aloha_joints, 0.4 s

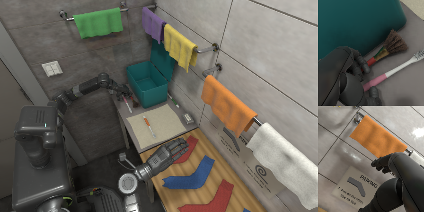R joints 89 60 -59 138 -163 70 -108, 532 -170 1092, 81 14 -57, 56 8 82, 96, tips 15 -12 123, 21 106 124, 4 106 125, -13 107 122, -28 104 102. L joints 32 70 -4 108 65 -78 18, 498 441 862, 0 0 -100, -100 -1 0, 16, tips 17 -24 107, 17 -67 108, 7 -43 75, -10 -41 66, -21 -39 59. Torso joints 173. Base. Camera 310 -476 1755, 30 61 -73, 90 -44 0
[0.560, 1.215, -0.068, 1.877, 1.128, -1.367, 0.321, 0.17, 0.017, -0.024, 0.107, 0.017, -0.067, 0.108, 0.007, -0.043, 0.075, -0.010, -0.041, 0.066, -0.021, -0.039, 0.059, 1.551, 1.040, -1.025, 2.402, -2.851, 1.214, -1.891, 1.00, 0.015, -0.012, 0.123, 0.021, 0.106, 0.124, 0.004, 0.106, 0.125, -0.013, 0.107, 0.122, -0.028, 0.104, 0.102, 0.173, 0.000, 0.000, 0.000]

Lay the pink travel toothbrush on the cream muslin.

[0.491, 1.208, -0.052, 1.880, 1.105, -1.319, 0.322, 0.13, 0.017, -0.026, 0.106, 0.017, -0.063, 0.107, 0.007, -0.043, 0.074, -0.010, -0.041, 0.065, -0.021, -0.040, 0.060, 1.551, 1.040, -1.025, 2.402, -2.851, 1.214, -1.891, 1.00, 0.015, -0.012, 0.123, 0.021, 0.106, 0.124, 0.004, 0.106, 0.125, -0.013, 0.107, 0.122, -0.028, 0.104, 0.102, 0.173, 0.000, 0.000, 0.000]
